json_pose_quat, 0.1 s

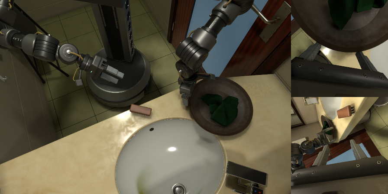R 451 237 931, 2 87 -48, -1 -48 -88, 60. L 405 552 836, 4 22 -98, 98 -20 0, 100. Camera 826 455 1656, -40 -11 -91, -23 97 -1
{"right": {"position": [0.451, 0.237, 0.931], "rotation": [0.508, -0.861, 0.010, -0.007], "gripper": 0.060}, "left": {"position": [0.405, 0.552, 0.836], "rotation": [0.071, -0.768, -0.630, -0.085], "gripper": 0.100}}

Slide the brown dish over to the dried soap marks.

{"left": {"position": [0.406, 0.593, 0.836], "rotation": [0.072, -0.767, -0.631, -0.087]}}
